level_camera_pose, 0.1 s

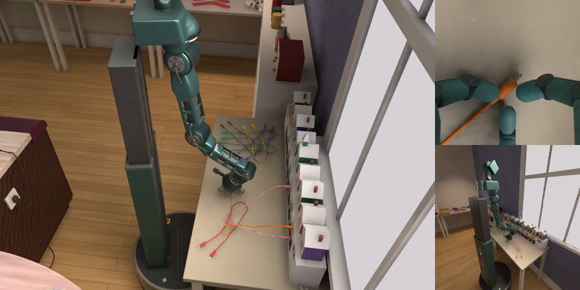R 92 1292 1127, 3 83 56, 89 -27 36, 21, tips 0 -19 137, 16 9 136, -16 9 136. Base. Camera 1309, 1 67 74, 100 -2 0
R523823532503583556589473536021t500500500i500500500m500500500 B500500500

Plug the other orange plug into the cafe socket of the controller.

R523825532504583556589472536021i499500500
